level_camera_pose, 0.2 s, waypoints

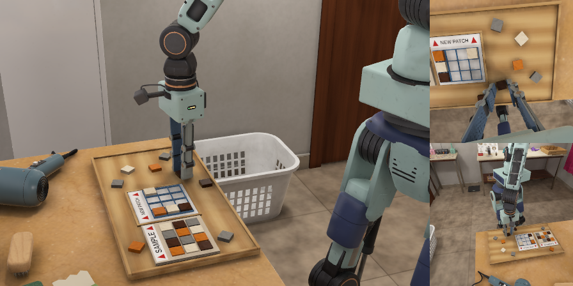R -69 616 1137, 0 100 0, -49 0 87, 31. Base. Camera 653, 0 44 90, 100 0 0
R483654534500600500451500587031 B500500500

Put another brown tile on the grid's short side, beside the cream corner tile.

R483654534499600500452500588020 B500499500
